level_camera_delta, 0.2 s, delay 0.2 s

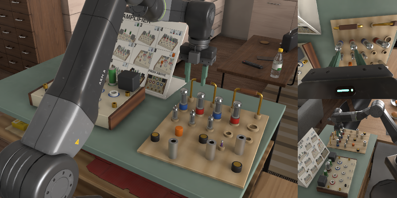R 160 470 957, -1 100 0, 89 0 -45, 44. Base. Camera 610, 0 49 87, 100 -1 0

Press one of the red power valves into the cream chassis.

R525517490500500499500 B500500500
